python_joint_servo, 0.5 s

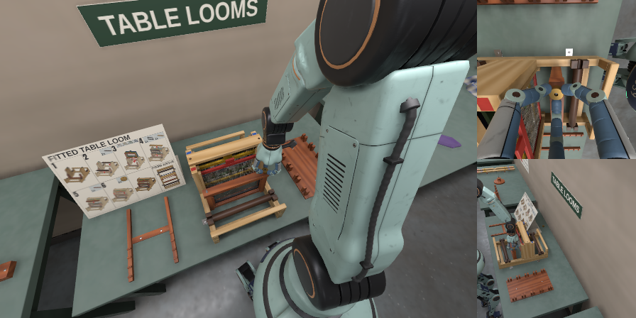R joints 20 11 134 6 28 -165, 303 -113 187, 0 1 -100, -76 65 1, 19, tips 0 -18 147, 15 9 146, -16 9 147. Torso joints 278. Base. Head -31 54. Camera 35 172 779, 50 -30 -81, -52 -86 0
arm.servo_j([0.346, 0.193, 2.338, 0.109, 0.491, -2.873])
arm.gripper.move(0.019)
arm.move_thumb(0.000, -0.018, 0.147)
arm.move_index(0.015, 0.009, 0.146)
arm.move_middle(-0.016, 0.009, 0.147)
torso.move(0.278)
base.move(0.000, 0.000, 0.000)
head.move(-0.545, 0.946)

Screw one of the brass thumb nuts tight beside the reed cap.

arm.servo_j([0.343, 0.199, 2.342, 0.107, 0.478, -2.568])
arm.gripper.move(0.004)
arm.move_thumb(0.000, -0.010, 0.143)
arm.move_index(0.008, 0.003, 0.143)
arm.move_middle(-0.006, 0.002, 0.141)
